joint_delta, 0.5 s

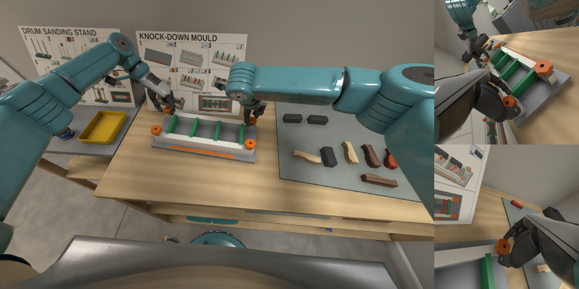R joints 99 15 -98 90 58 -103 124, 558 -96 898, 0 1 -100, 65 -76 -1, 21, tips 7 22 124, 17 72 125, 6 44 65. L joints 88 33 -72 49 112 -89 -86, 587 235 898, 0 0 -100, 20 98 0, 19, tips 21 -23 124, 21 -71 125, 6 -44 65. Torso joints 248. Base. Camera 164 5 1291, 57 4 -82, 7 -100 0

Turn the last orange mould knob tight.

R541501495507539496497506t507496500i499503500m500499509 L523505508512502480523506t495505500i495497500m500501509 T501 B500500500
